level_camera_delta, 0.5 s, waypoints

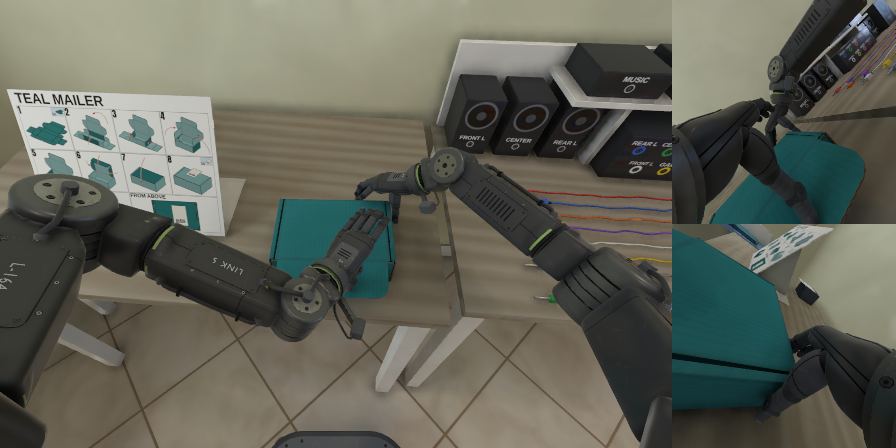R 91 546 468, -20 98 -1, -86 -17 49, 81, tips 13 -11 103, 18 88 105, 3 90 105, -10 89 102, -23 85 87. L 60 492 315, 33 81 49, -45 59 -67, 81, tips 13 31 88, 18 -110 90, 3 -111 91, -11 -111 88, -26 -105 70. Base. Head 0 52. Camera 1401, 0 79 61, 100 0 0

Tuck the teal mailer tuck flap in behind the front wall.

R500500500500500500499t500500499i500502500m500500500r500500500l499503499 L498522516506500496500t500500500r500500500l500500499 B500500500
